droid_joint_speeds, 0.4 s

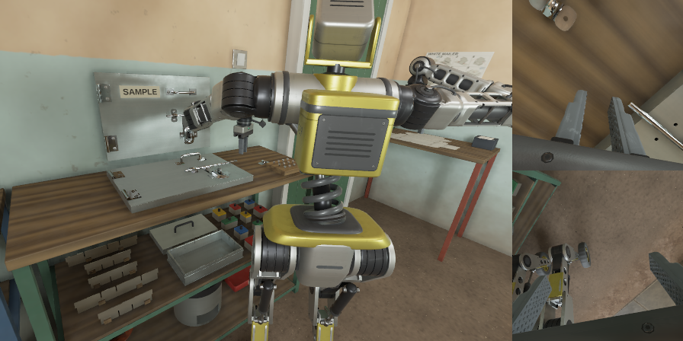R joints 120 89 -96 127 -75 109 -140, 292 -362 255, 0 0 -100, 0 -100 0, 110. L joints 65 34 -63 76 67 -97 -78, 528 220 68, -1 0 -100, -92 40 1, 26. Torso joints 382. Base. Camera -603 198 415, 93 -4 -36, -2 -100 6

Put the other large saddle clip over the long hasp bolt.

[0.00, 0.00, 0.00, 0.00, 0.00, 0.00, 0.01, 0.00, 0.18, -0.67, -0.27, -0.67, -0.04, 0.20, -0.86, 0.77, 0.000, 0.000, 0.000, 0.000]
